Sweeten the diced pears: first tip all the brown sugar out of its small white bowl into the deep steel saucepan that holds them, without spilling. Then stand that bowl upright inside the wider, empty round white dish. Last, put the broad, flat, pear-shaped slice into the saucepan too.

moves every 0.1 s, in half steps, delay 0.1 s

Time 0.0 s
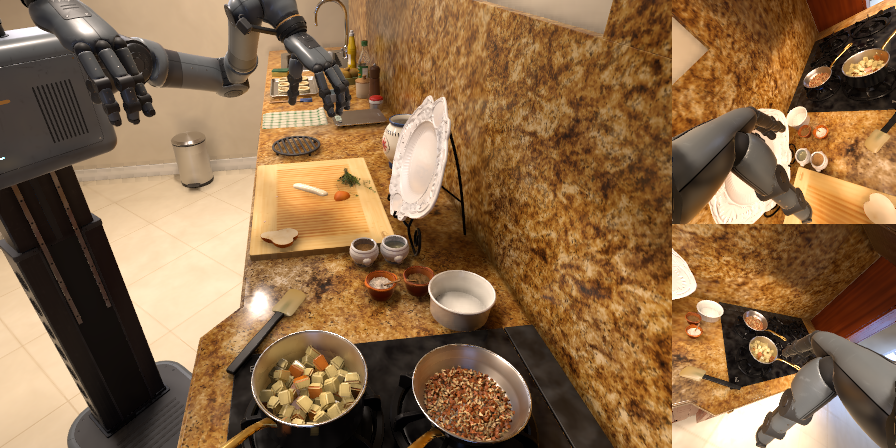C533 R422546400500600500577500436096t517487622i529606624m506607625r482607621e340507353 L485573475500600500422500563096t517513622i529394623m506393625r482393621e426576551

hold
R500504500 L500504500
R500512500e500512500 L500512500e500512500
R500526500e500526500 L500524500e501526498
R500536500e500538500 L500536500e500536500
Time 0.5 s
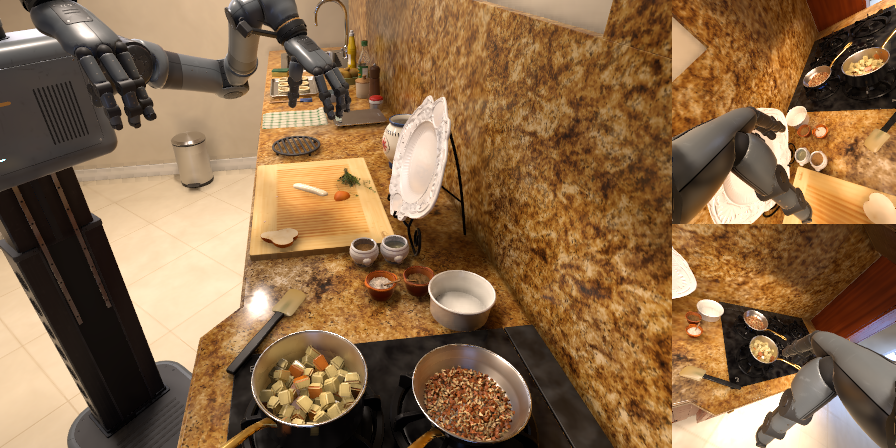C533 R422548400500600500577500436096t517487622i529606624m506607625r482607621e340508353 L485575475500600500422500563096t517513622i529394623m506393625r482393621e426577552

R500546500e500542500 L500546500e497544500
R500550500e501544498 L500550500e497546500
R500546500e501542498 L500546500e497542500
R498538499e500540500 L498540499e500538500
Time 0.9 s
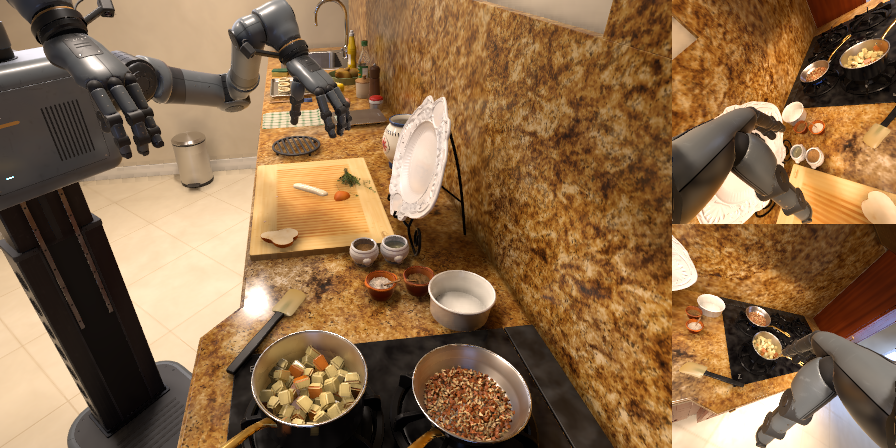C533 R422559400500600500577500436096t517487622i529606624m506607625r482607621e340517353 L486585475500600500422500563096t517513622i529394623m506393625r482393621e425586552

R498538499e500540500 L498538499e500538500
R500540500e500540500 L500538500e500540500
R500540500e500540500 L500540500e500540500
R500536500e499538502 L500538500e500540500
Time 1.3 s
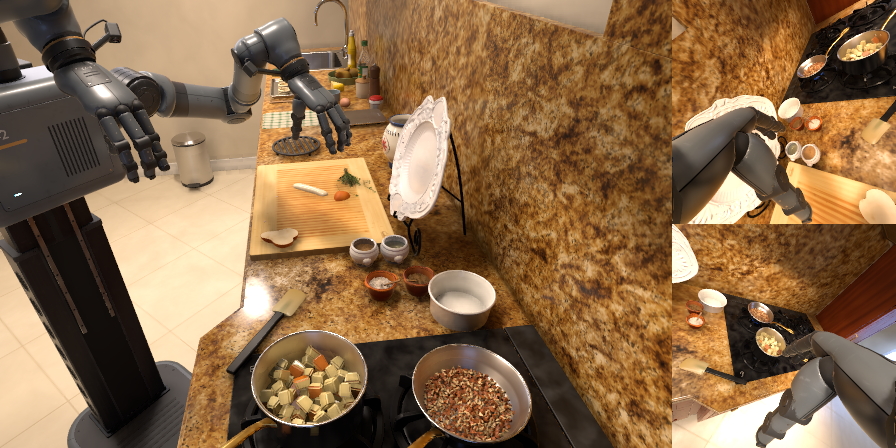C533 R422567400500600500577500436096t517487622i529606624m506607625r482607621e340526353 L486594475500600500422500563096t517513622i529394623m506393625r482393621e425595552

R499536502e499538502 L499538502e500540500
R499540502e500540500 L499540502e500540500
R498542499e500542500 L498542499e500542500
R498542499e500542500 L500540500e500540500
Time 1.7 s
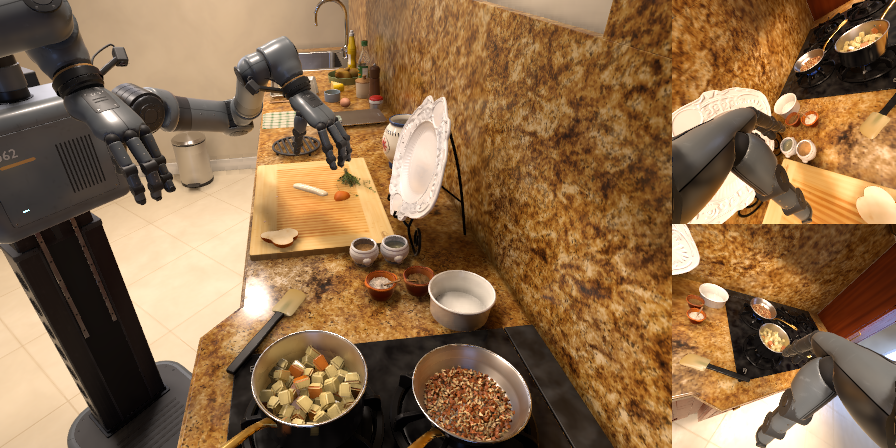C533 R422576400500600500577500436096t517487622i529606624m506607625r482607621e340534353 L485603475500600500422500563096t517513622i529394623m506393625r482393621e425604552

R500540500e500542500 L500538500e500540500
R500536500e500540500 L500536500e503538500
R500530500e499538502 L500530500e504536498
R500518500e499526502 L500518500e504524498
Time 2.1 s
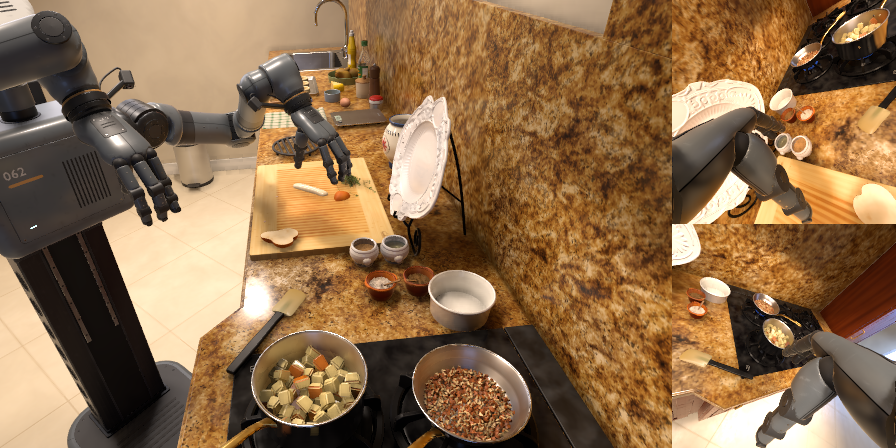C533 R422585400500600500577500436096t517487622i529606624m506607625r482607621e340544353 L485611475500600500422500563096t517513622i529394623m506393625r482393621e425613552

hold
hold
hold
hold
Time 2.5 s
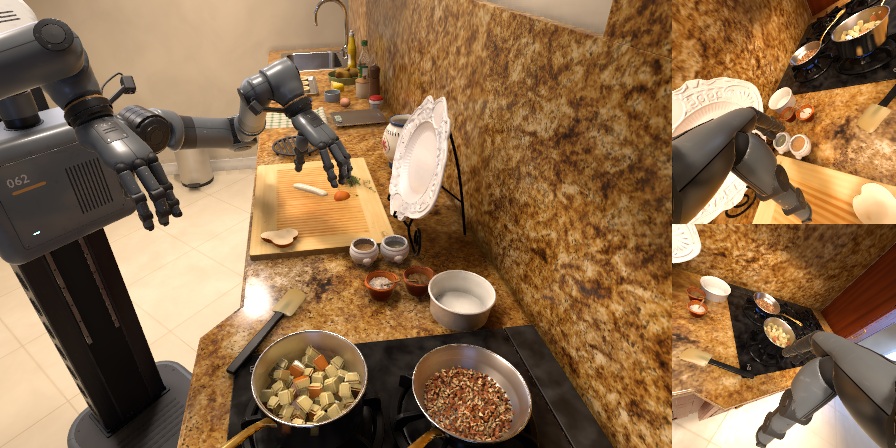C533 R422586400500600500577500436096t517487622i529606624m506607625r482607621e340547353 L486612475500600500422500563096t517513622i529394623m506393625r482393621e426616551

hold
L502502497501506498500
L505502494504512495500t500499500r500501500
L509502492508520493500i500501500m500501500
L512502491509526492500t500501500i500501500m500501500r500502500
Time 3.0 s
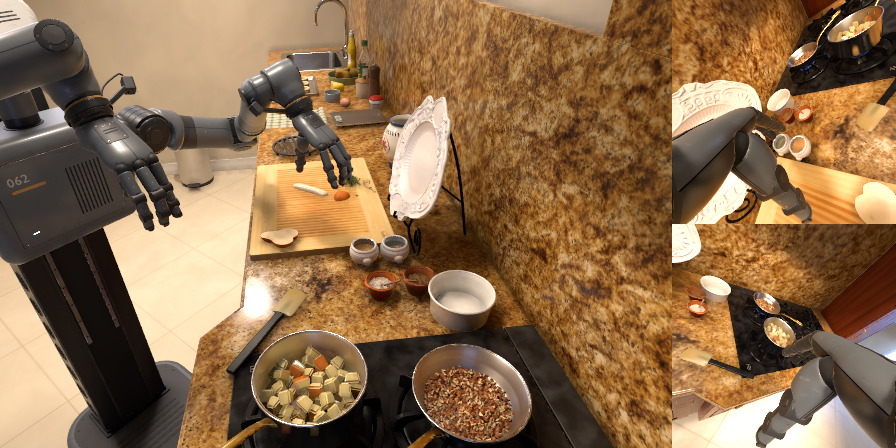C533 R422586400500600500577500436096t517487622i529606624m506607625r482607621e340547353 L486613474502600501425501566096t517512622i529394623m506393625r482393621e426615551

L514502488507530491500t500500501r500501500
L514502488509532489500t500499501i500501501m500502500r500501500
L513502487509532489500
L514502488507532488500t500498501m500502500r500501500
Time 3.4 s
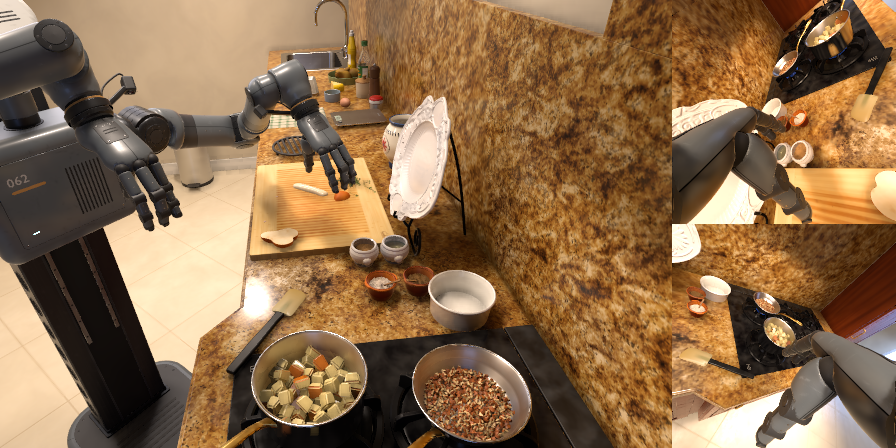C533 R422586400500600500577500436096t517487622i529606624m506607625r482607621e340547353 L489613472510599507442500581096t517512622i529395624m506394625r482395621e429613550

L514504488506532487500r500501500
L514508488506532487500t500498500i500501500m500502500r500502500
L514512488504532488500
L514512488503532487500i500502500m500501500r500502500
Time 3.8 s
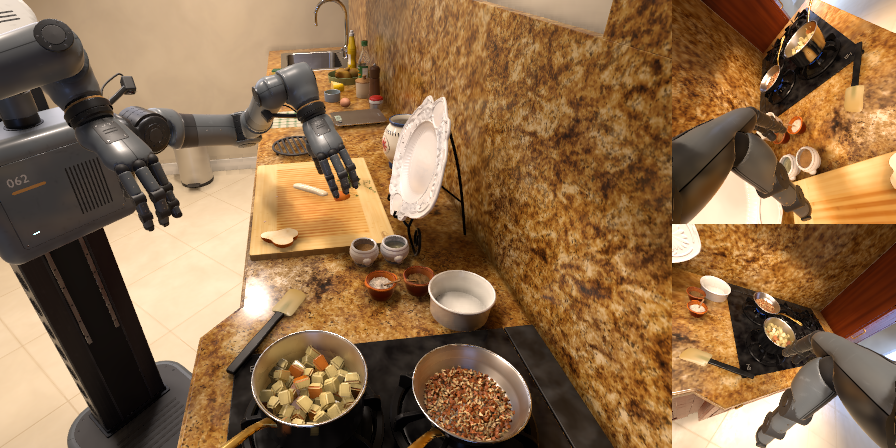C533 R422586400500600500577500436096t517487622i529606624m506607625r482607621e340547353 L493614470521597509463500593096t517510623i529397624m506396625r482396621e431612549

L513516490503532487500t500499501m500501500r500501500
L513520490503532487500t500498501m500502500r500501500
L515524491501532486500t500496501i500503501r500501500
L515526491500532484500t500499500i500501500r500502500
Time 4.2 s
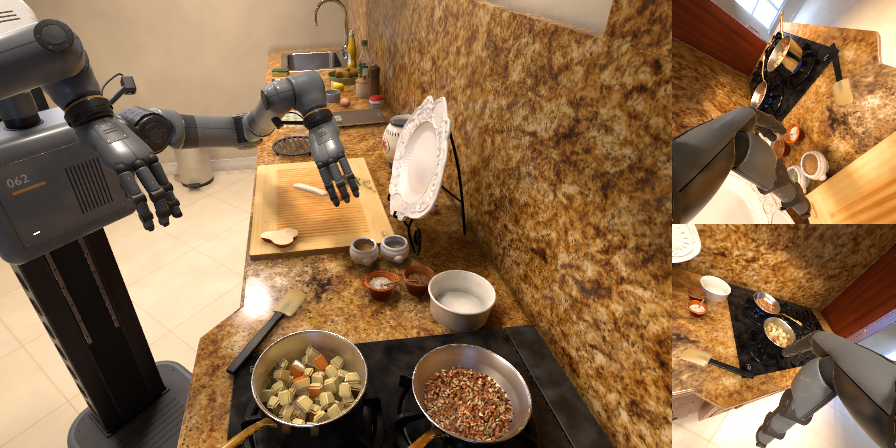C533 R422586400500600500577500436096t517487622i529606624m506607625r482607621e340547353 L497618467532595504487500599093t517508623i529399624m506398624r482398621e431614548

L514530488498532486500t500498501i500503501
L514532488498532486500t500494502i500505501m500502501
L515534491498532486500t500502500i500501500m500501500
L515538491497532488500t500497501i500503500m500502500r500501500
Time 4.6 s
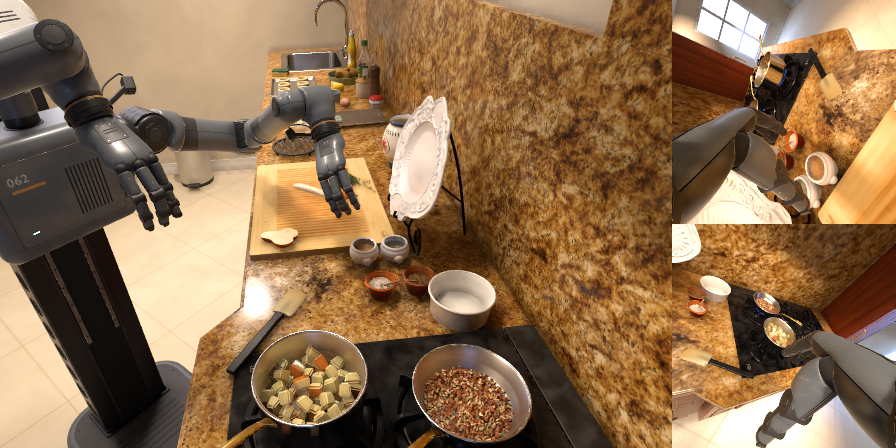C533 R422586400500600500577500436096t517487622i529606624m506607625r482607621e340547353 L500624464543590495512500599087t517504624i528402625m506399625r483400621e430618547

L515538491496532486500t499504499i500498499
L515540491496530486500t499500500i500499500r500502500
L513536493496528489500t500493501i500503501m500502500
L512530494496524492500t500500499i500499500m500501500
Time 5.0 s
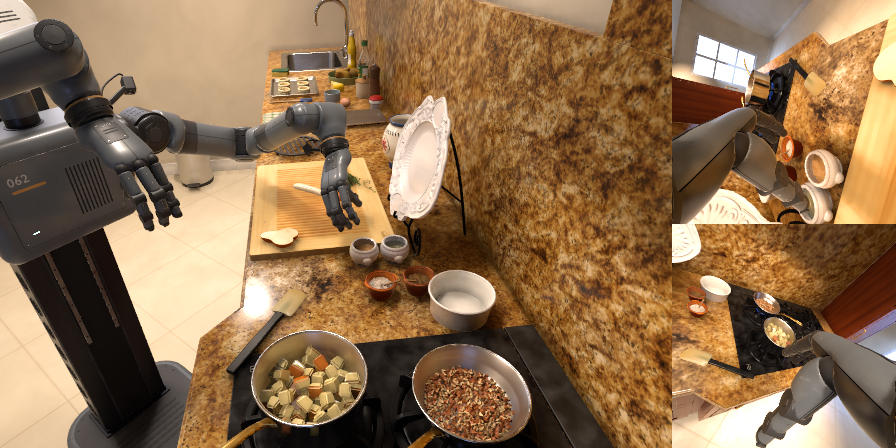C533 R422586400500600500577500436096t517487622i529606623m506607625r482607621e340547353 L504632462549585481536500593087t517505624i528403625m506401625r483401621e430622545

L508522496498516493500t500496501i500504500m500503500
L505514497497510495500t500504499i500497499m500499500
Lm500499500
L500502500500502500500
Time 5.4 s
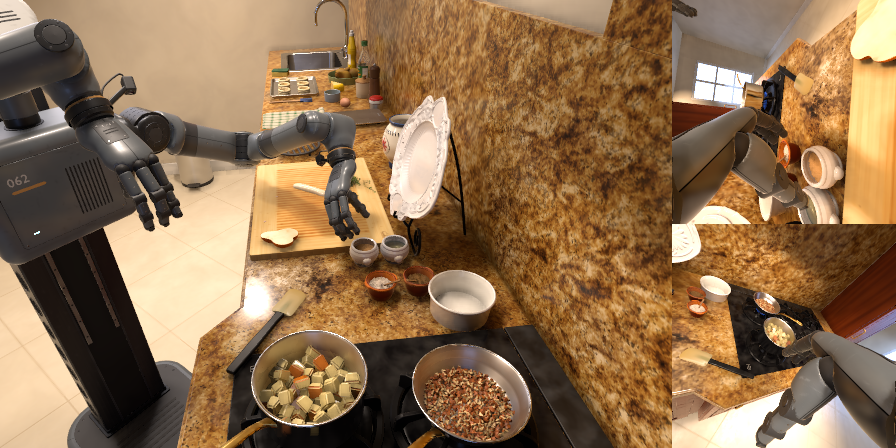C533 R422586400500600500577500436096t517487622i529606624m506607625r482607621e340547353 L506638461550582472548500588081t517502625i528405625m506403625r483402621e430625543

Li500499500
hold
L500502500i500501500m500501500r500501500
L504516501t500497500i500503500
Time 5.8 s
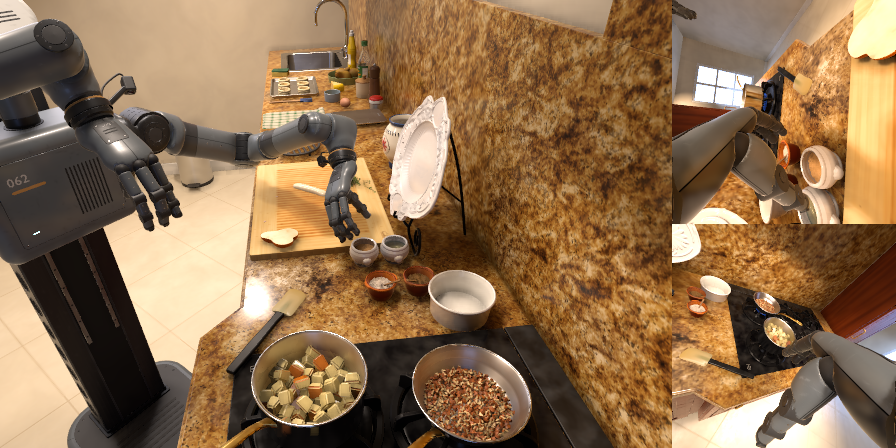C533 R422586400500600500577500436096t517487622i529606624m506607625r482607621e340547353 L506638461550582472549500587086t517504624i528402625m506402625r483402621e430625542

L509534502t500499500i500501500
L512538501t500496500i500502500m500502500
L509530502t500501500i500499500m500501500
L503516500
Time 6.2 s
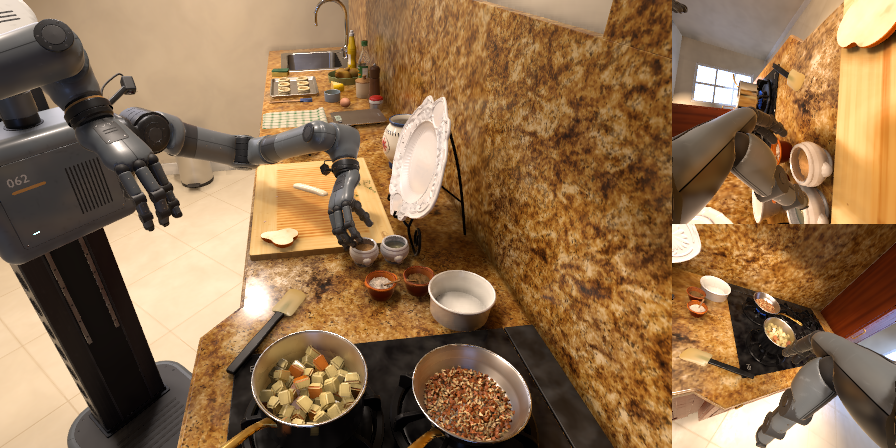C533 R422586400500600500577500436096t517487622i529606624m506607625r482607621e340547353 L508644461550582472549500587081t517501624i528404625m506403625r483403621e430627542

L500506500m500499500
hold
hold
L505514497t500499500i500502500m500501500r500502500
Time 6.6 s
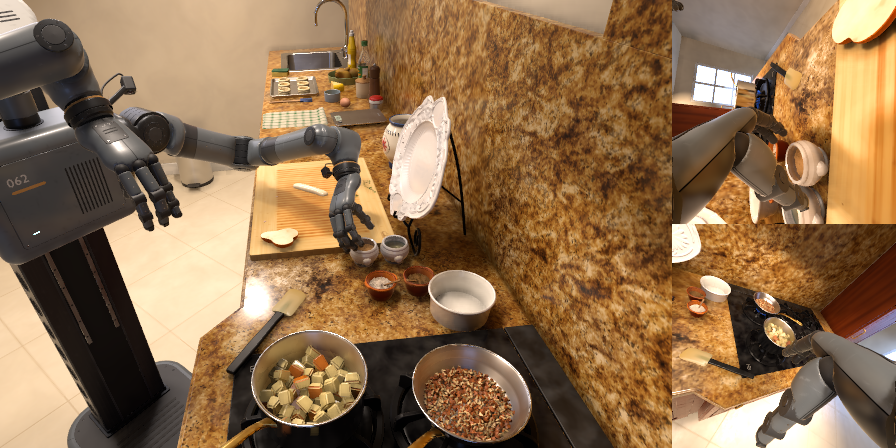C533 R422586400500600500577500436096t517487622i529606624m506607625r482607621e340547353 L508646461550582472549500587084t517503624i528403625m506403625r483403621e429627541

L508530493t500497500r500503500
L508532493t500487501i499508501m500505500
L507526495t500498500i500502500m500502500
L504514498t500493500i500505500m500503500r500501500
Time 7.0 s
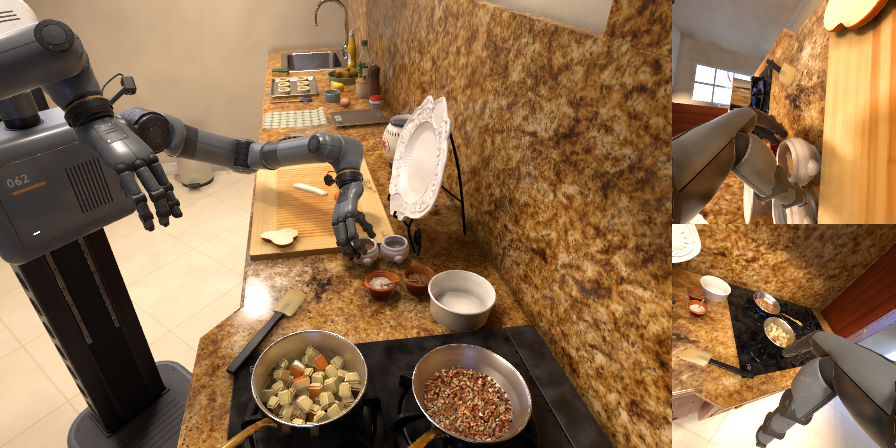C533 R422586400500600500577500436096t517487622i529606624m506607625r482607621e340547353 L510652460550582472549500587073t517496625i528408625m506406625r483405621e429629540

Lt500505499i500498499m500499500
hold
Lt500502499i500501500m500503500r500503500
Lt500494500i499509500m500509500r501509500
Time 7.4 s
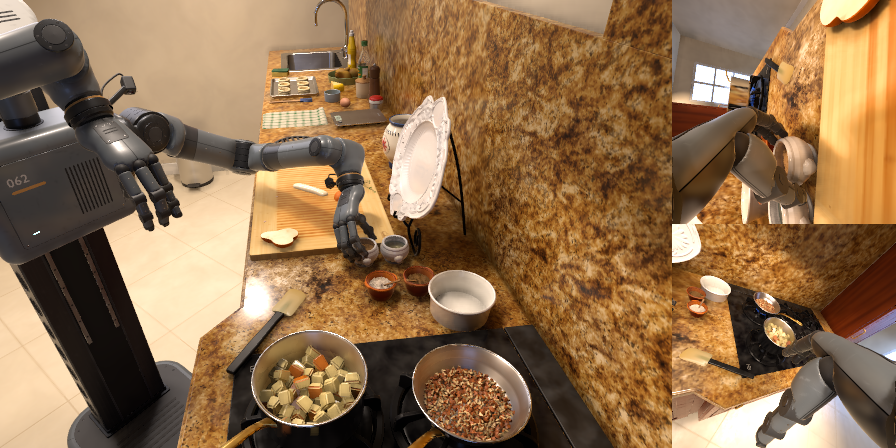C533 R422586400500600500577500436096t517487622i529606624m506607625r482607621e340547353 L510653460550582472549500587076t517499624i528407625m506406625r483406621e429629540

Lt500489500i499512500m500512500r501512500
Lt500498500i500501500m500501500r501506500
Lt500488500i500505500m500502500r500504500
Lt501476497i499512499m500504499
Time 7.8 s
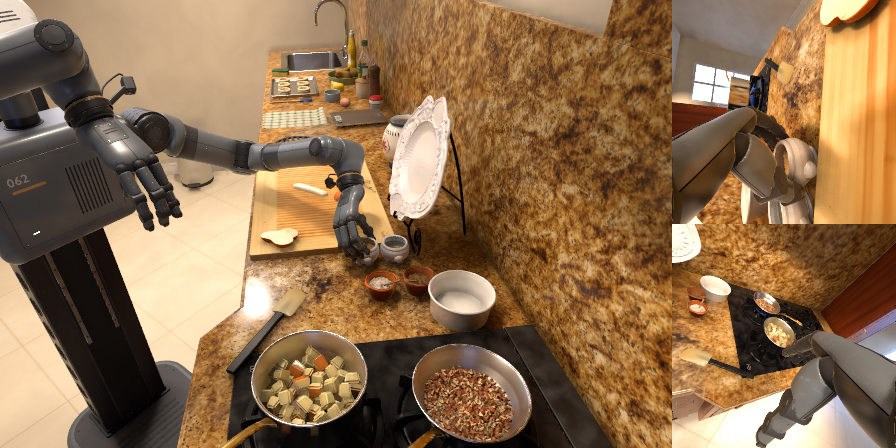C533 R422586400500600500577500436096t517487622i529606624m506607625r482607621e340547353 L510653460550582472549500587062t517493624i527414625m506414625r484416621e429629540

Lt502467494i499518498m500509498
Li499519498m500507499
Lt504469493i498524496m500511498r500505500
Lt505470494i498524497
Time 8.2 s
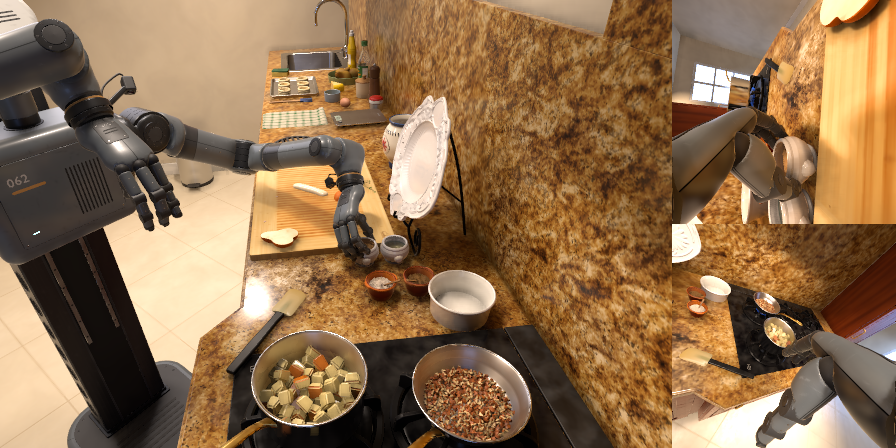C533 R422586400500600500577500436096t517487622i529606624m506607625r482607621e340547353 L510653460550582472549500587056t515487624i527414625m506416624r484418621e429629540

Lt505472495i498523498
Lt505475496i498518498m500508499
Lt504478497i499516499m500507500
Lt504481498i499514499m500506500
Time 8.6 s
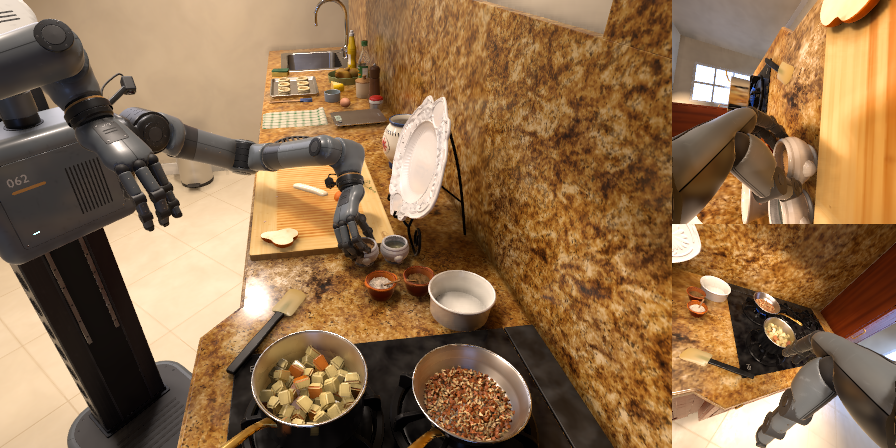C533 R422586400500600500577500436096t517487622i529606624m506607625r482607621e340547353 L510653460550582472549500587056t516488624i527415625m506417624r485422621e429629540

Lt503483498i499513499m500505499
Lt503484498i499514499
Lt502483498
Lt502480497i499516498m500505499
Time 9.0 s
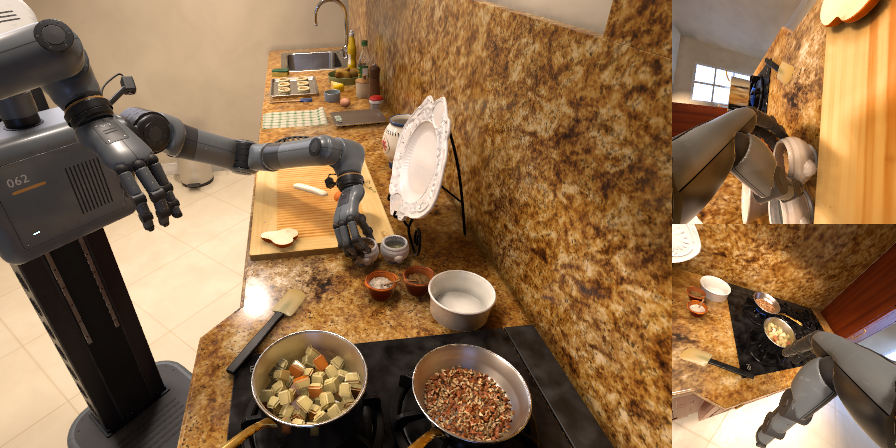C533 R422586400500600500577500436096t517487622i529606624m506607625r482607621e340547353 L510653460550582472549500587057t517489624i527415625m506417624r485422621e429629540

Lt502476496i499517498m500506499
L500498500t503475496i498518498
L500482500
L500458500t503476496i499517498
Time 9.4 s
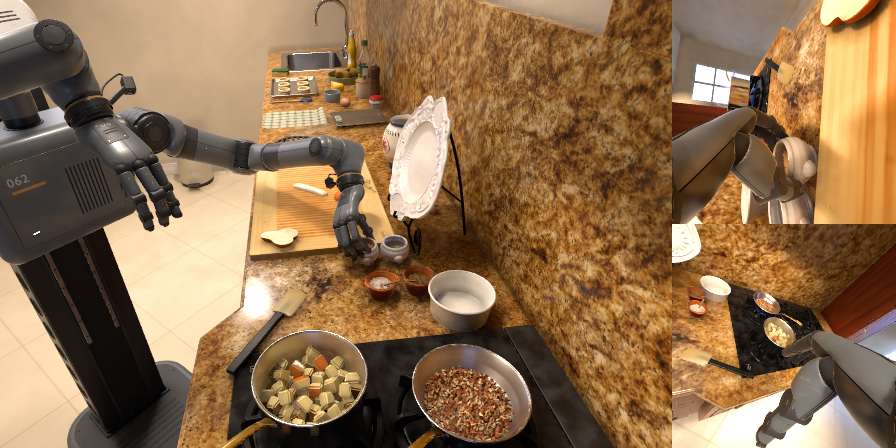C533 R422586400500600500577500436096t517487622i529606624m506607625r482607621e340547353 L510652460550582472549500587056t517489624i527415625m506417624r485422621e429629540

L498432499t503477497e515472507
L497414495501498498500t503478497
L499406479500494500500i499516498m500505499
L499410459500488500500t502479498i499515499
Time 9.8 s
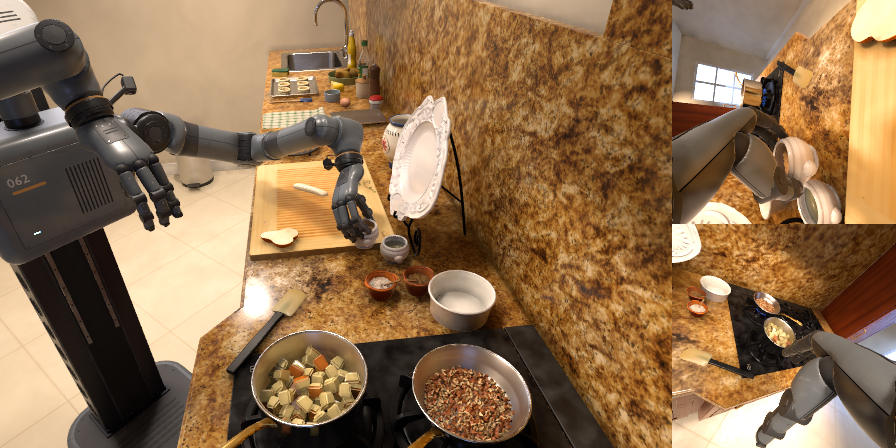C533 R422586400500600500577500436096t517487622i529606624m506607625r482607621e340547353 L510637459550582473548500588056t517489624i527415625m506417624r485422621e433624540

L498426435500482500500
L499444415500476500500
L497458403498472499500
L495468399498472499500t503476496i499517498m500506499
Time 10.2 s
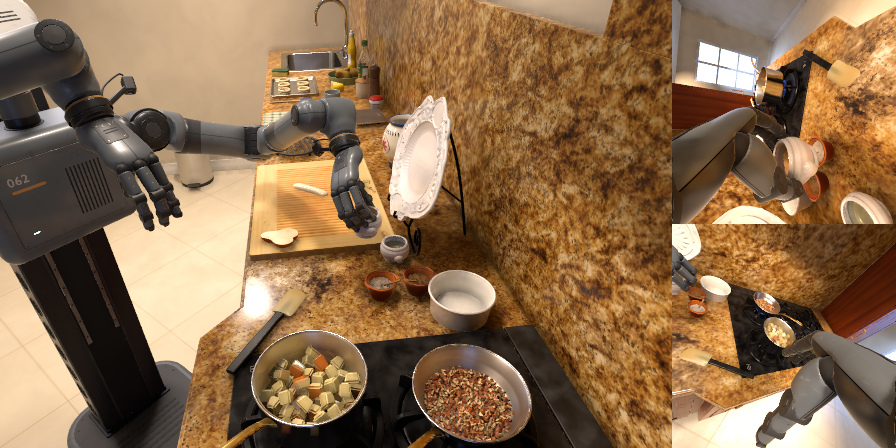C533 R422586400500600500577500436096t517487622i529606624m506607625r482607621e340547353 L510622443553582481534500594056t517489624i527415625m506417624r485422621e441617535

L495472397500472500500t503475496i498518498
L492472397500472500500
L488474396499474504500t503476496
L482478397499476507500t503477496i499517498
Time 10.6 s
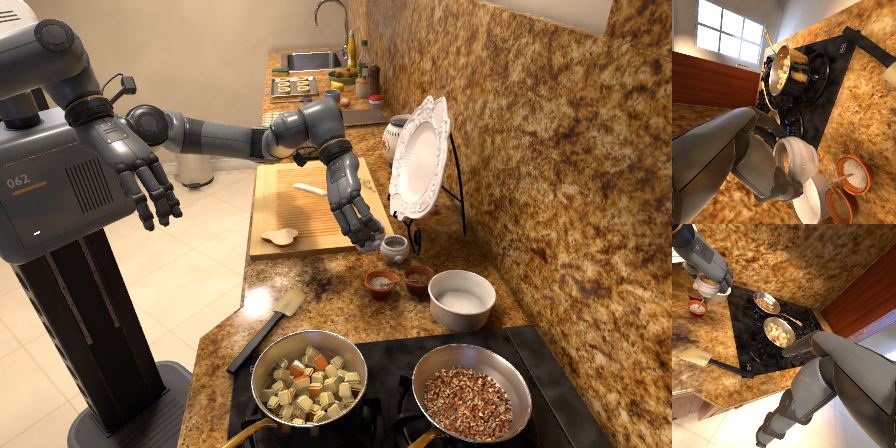C533 R422586400500600500577500436096t517487622i529606624m506607625r482607621e340547353 L509616421555583493513499599056t517489624i527415625m506417624r485422621e450613520

L474482398500476510500
L468484398500476513500t503478497
L464486400499478517500t503479498i499516499
L460490402497480520500t503480498i499515499m500505500
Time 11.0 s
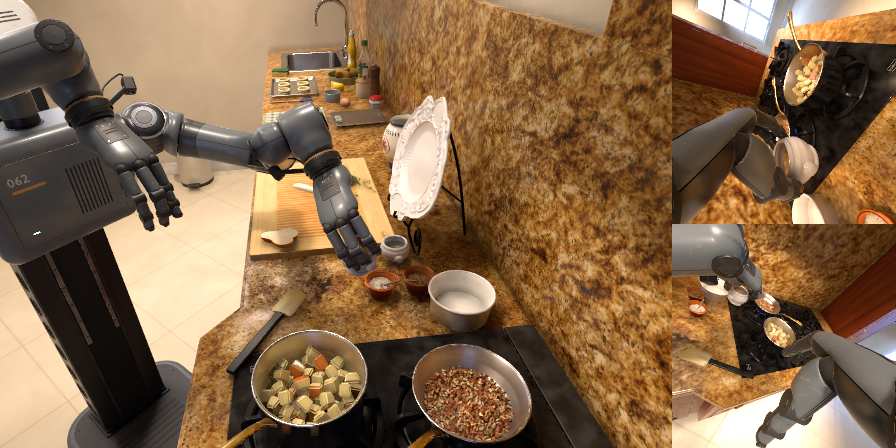C533 R422586400500600500577500436096t517487622i529606624m506607625r482607621e340547353 L504612399547588503495499600056t517489624i527415624m506417624r485422621e455610498

L454494407495482522500t503481498
L449494409496484525500t502480498
L448496411496486525500t502478497i499516499m500505499
L447498412493486525500
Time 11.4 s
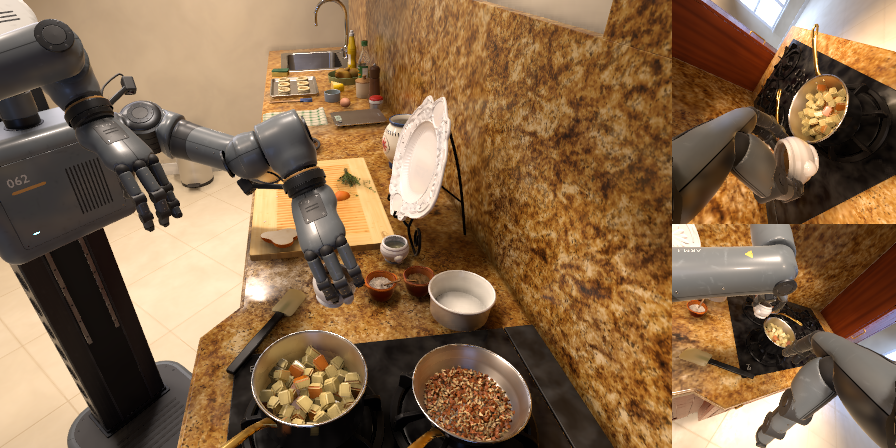C533 R422586400500600500577500436096t517487622i529606624m506607625r482607621e340547353 L493611379529595506481499598056t517489624i527415625m506417625r485422621e454606477

L447498415492484527500
L449498416493484525500
L456498427492486519500
L464498439492490517500t503477497m500506499
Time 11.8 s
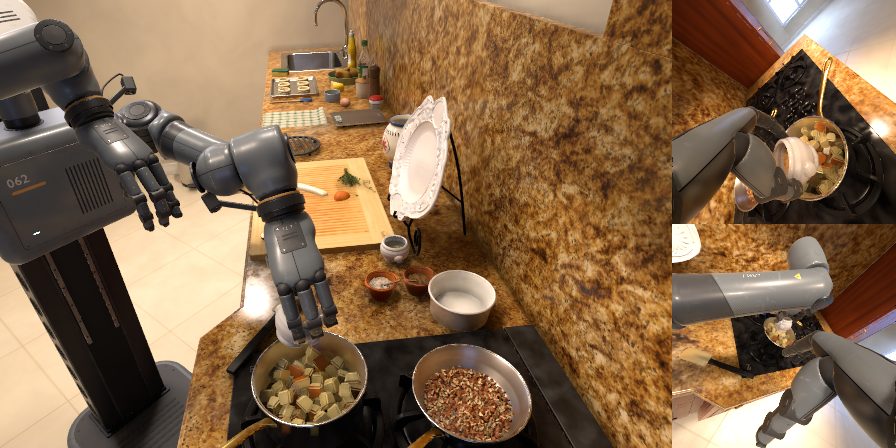C533 R422586400500600500577500436096t517487622i529606624m506607625r482607621e340547353 L481611360509599504470499595056t517489624i527415625m506417625r485422621e449602460

L473498456494492513500
L481498470495494509500i499517498
L491498485
L497498498
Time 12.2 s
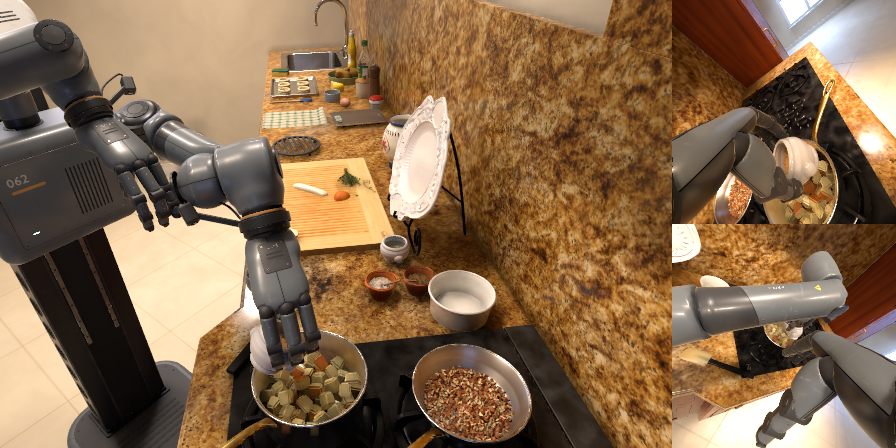C533 R422586400500600500577500436096t517487622i529606624m506607625r482607621e340547353 L476611350500600501465499594056t517489624i527415625m506417625r485422621e444599451

hold
L502498501499500502500
hold
hold
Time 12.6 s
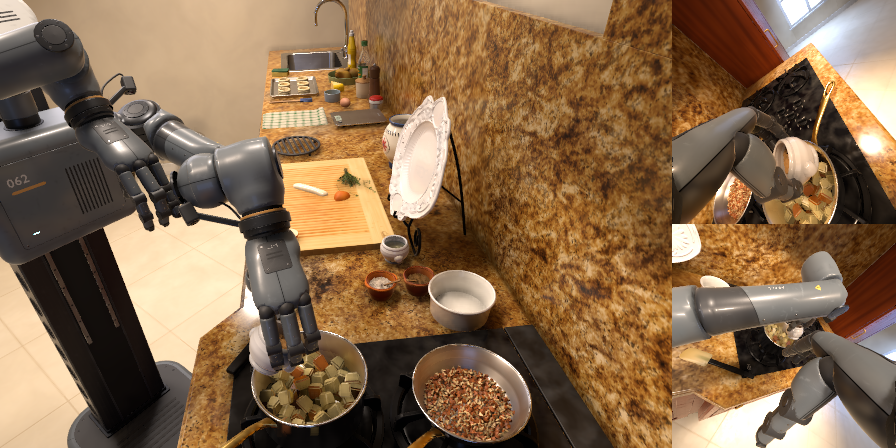C533 R422586400500600500577500436096t517487622i529606624m506607625r482607621e340547353 L476611350500600500465500593056t517489624i527415625m506417625r485422621e444599451

L497500500
hold
hold
L502500501498498506500t503478497i499516499m500505499
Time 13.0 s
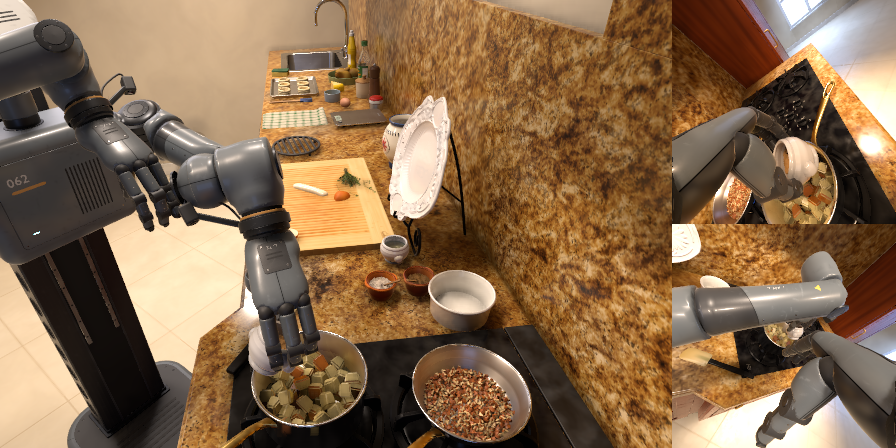C533 R422586400500600500577500436096t517487622i529606624m506607625r482607621e340547353 L476611350500600500465500594056t517489624i527415625m506417625r485422621e444599451

L503502500494498513500
L504504501491496521500
L507506501489494527500
L507508501487494533500t503476497i499517498m500506499
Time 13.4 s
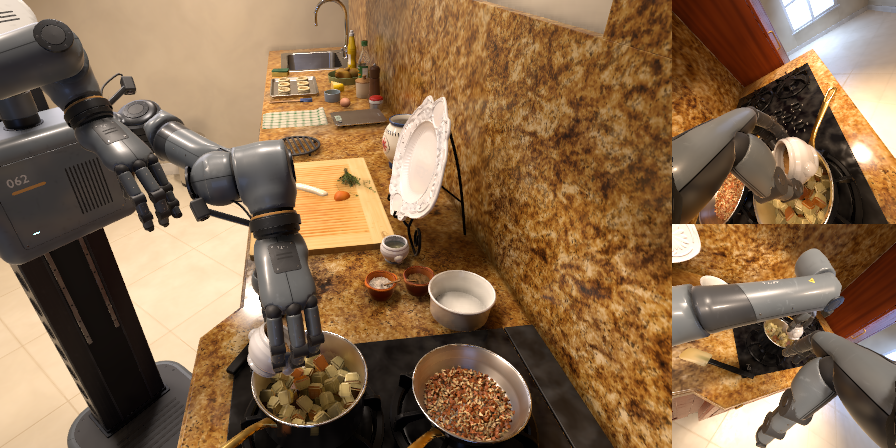C533 R422586400500600500577500436096t517487622i529606624m506607625r482607621e340547353 L476612350488599495462500593056t517489624i527415625m506417624r485422621e444600452

L506508499486494534500
L506508499485494532500
L506508502485494532500
L506504502485494532500
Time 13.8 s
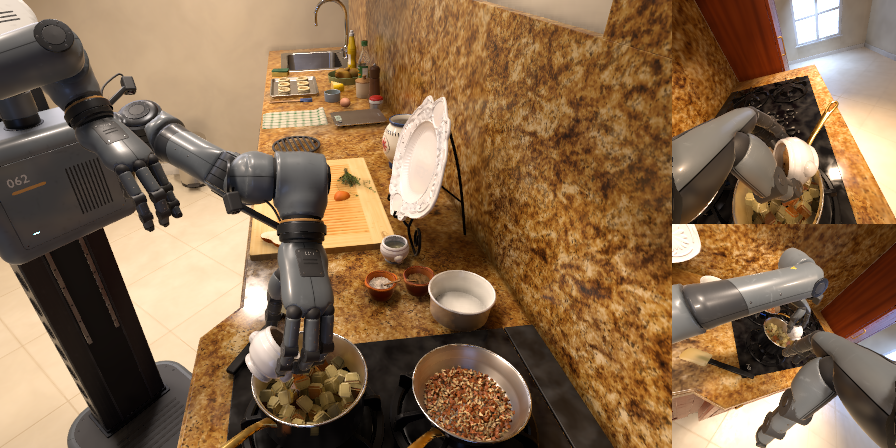C533 R422586400500600500577500436096t517487622i529606624m506607625r482607621e340547353 L477614350464592483458500591056t516489624i527415625m506417624r485422621e444602452

L508504503486494530500
L508502503486494527500
L508502503487494526500
L509502505487494526500
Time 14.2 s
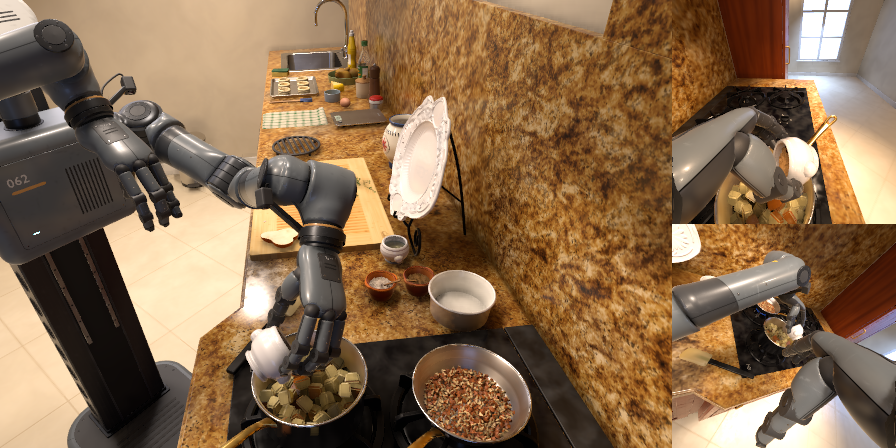C533 R422586400500600500577500436096t517487622i529606624m506607625r482607621e340547353 L478614350446579472454500589056t516489624i527415625m506417624r485422621e444605454

L509500505485494526500
L508500503485494526500
L508502503485494526500
L506500505485496526500
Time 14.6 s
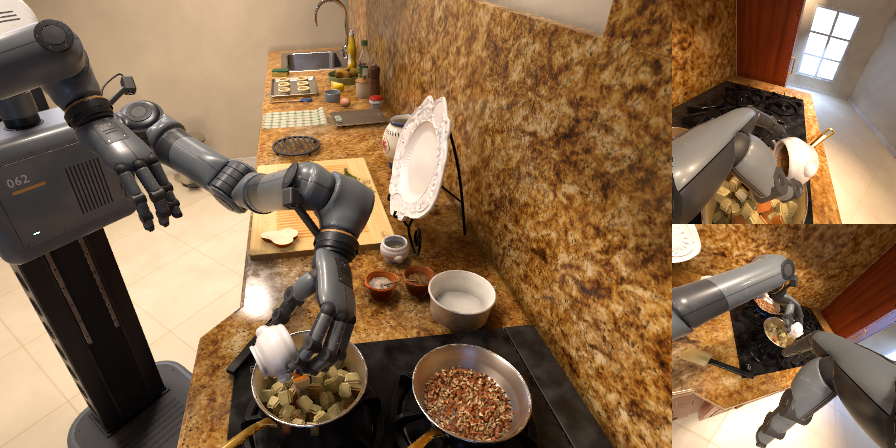C533 R422586400500600500577500436096t517487622i529606624m506607625r482607621e340547353 L479614350433564461450500586056t516489624i527415625m506417624r485422621e444609456

L506502505485496526500
L506500505485494526500
L506500505485494526500
L506498505485496526500t504477497i499516498
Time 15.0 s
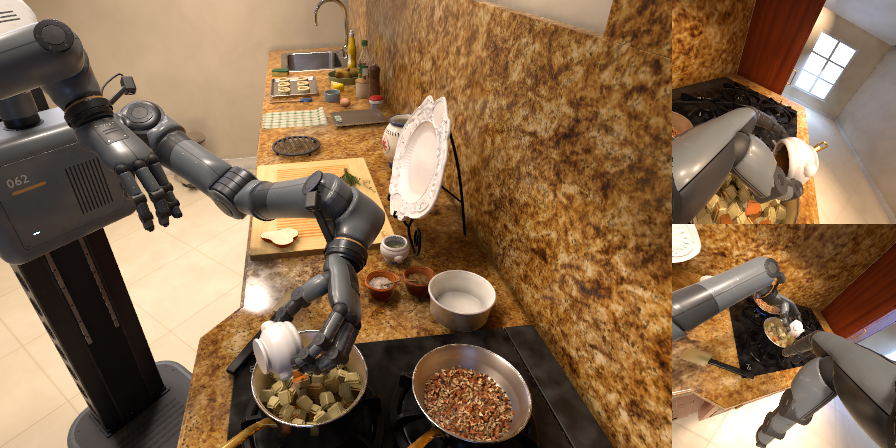C533 R422586400500600500577500436096t517487622i529606624m506607625r482607621e340547353 L481614351424544452446500584056t516489624i527415625m506417624r485422621e443613457

L506500505485496526500
L506498505483494525500
L506496505482494526500
L505492504482494526500
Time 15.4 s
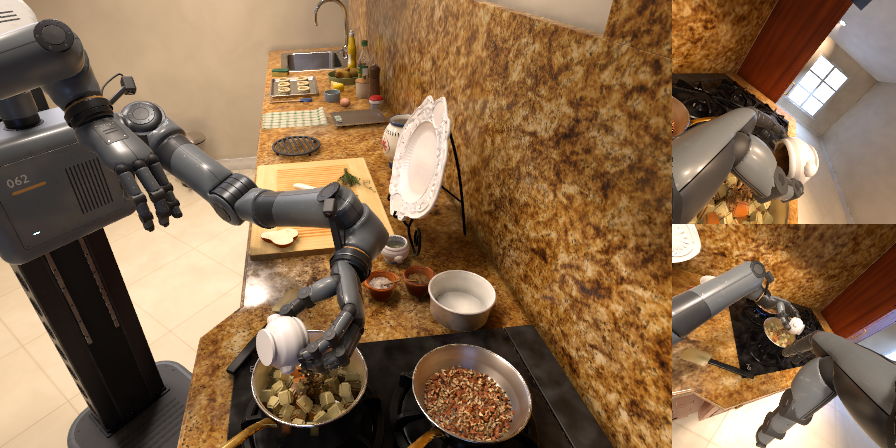C533 R422586400500600500577500436096t517487622i529606624m506607625r482607621e340547353 L482613352420522444443500582056t517489624i527415625m506418624r485422621e442618458

L505490504483494525500
L503488505481496524500
L503488505481494524500
L503486505481494524500e489524507
